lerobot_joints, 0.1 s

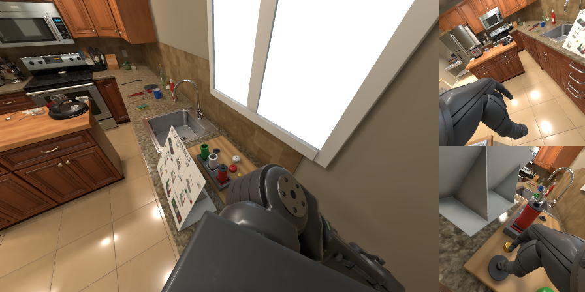R joints -54 3 51 121 65 -49 -16, 155 -443 985, 14 22 -97, 87 -49 1, 12, tips 13 22 104, 13 56 106, 6 37 62, -9 34 55, -18 33 50. L joints -19 80 30 117 97 -66 6, 425 348 1253, -9 -24 -97, -94 34 0, 37, tips 12 -5 104, 13 -73 106, 5 -37 62, -9 -34 55, -18 -33 50. Torso joints 943. Base. Head -65 42. Camera 85 -75 1621, 32 -68 -66, -91 -42 0
{"right_j1.pos": -54.1, "right_j2.pos": 2.9, "right_j3.pos": 50.5, "right_j4.pos": 120.8, "right_j5.pos": 65.0, "right_j6.pos": -49.4, "right_j7.pos": -15.7, "right_grip.pos": 14, "right_thumb_x.pos": 13.1, "right_thumb_y.pos": 22.4, "right_thumb_z.pos": 104.3, "right_index_x.pos": 12.8, "right_index_y.pos": 56.4, "right_index_z.pos": 105.6, "right_middle_x.pos": 5.5, "right_middle_y.pos": 36.8, "right_middle_z.pos": 61.9, "right_ring_x.pos": -8.6, "right_ring_y.pos": 34.3, "right_ring_z.pos": 55.0, "right_little_x.pos": -18.1, "right_little_y.pos": 33.1, "right_little_z.pos": 49.8, "left_j1.pos": -19.4, "left_j2.pos": 79.5, "left_j3.pos": 29.8, "left_j4.pos": 117.3, "left_j5.pos": 97.0, "left_j6.pos": -65.7, "left_j7.pos": 6.4, "left_grip.pos": 46, "left_thumb_x.pos": 12.3, "left_thumb_y.pos": -5.3, "left_thumb_z.pos": 104.5, "left_index_x.pos": 12.9, "left_index_y.pos": -72.5, "left_index_z.pos": 105.6, "left_middle_x.pos": 5.5, "left_middle_y.pos": -36.7, "left_middle_z.pos": 62.4, "left_ring_x.pos": -8.7, "left_ring_y.pos": -33.9, "left_ring_z.pos": 55.5, "left_little_x.pos": -18.2, "left_little_y.pos": -33.0, "left_little_z.pos": 50.1, "t1.pos": 942.8, "forward.pos": 0.0, "left.pos": 0.0, "turn_left.pos": 0.0, "pan.pos": -65.0, "tilt.pos": 41.7}

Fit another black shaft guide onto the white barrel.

{"right_j1.pos": -54.2, "right_j2.pos": 2.5, "right_j3.pos": 50.1, "right_j4.pos": 120.2, "right_j5.pos": 65.2, "right_j6.pos": -48.9, "right_j7.pos": -16.7, "right_grip.pos": 14, "right_thumb_x.pos": 13.5, "right_thumb_y.pos": 22.6, "right_thumb_z.pos": 104.6, "right_index_x.pos": 12.8, "right_index_y.pos": 56.2, "right_index_z.pos": 105.6, "right_middle_x.pos": 5.5, "right_middle_y.pos": 36.9, "right_middle_z.pos": 62.1, "right_ring_x.pos": -8.6, "right_ring_y.pos": 33.8, "right_ring_z.pos": 55.4, "right_little_x.pos": -17.9, "right_little_y.pos": 33.1, "right_little_z.pos": 50.0, "left_j1.pos": -19.3, "left_j2.pos": 79.6, "left_j3.pos": 29.8, "left_j4.pos": 117.3, "left_j5.pos": 97.0, "left_j6.pos": -65.6, "left_j7.pos": 6.4, "left_grip.pos": 46, "left_thumb_x.pos": 12.2, "left_thumb_y.pos": -4.6, "left_thumb_z.pos": 104.5, "left_index_x.pos": 12.9, "left_index_y.pos": -73.2, "left_index_z.pos": 105.6, "left_middle_x.pos": 4.7, "left_middle_y.pos": -36.2, "left_middle_z.pos": 62.2, "left_ring_x.pos": -8.7, "left_ring_y.pos": -34.0, "left_ring_z.pos": 55.6, "left_little_x.pos": -18.0, "left_little_y.pos": -33.1, "left_little_z.pos": 50.1, "t1.pos": 942.8, "forward.pos": 0.1, "left.pos": -0.1, "turn_left.pos": 0.0, "pan.pos": -65.0, "tilt.pos": 41.7}
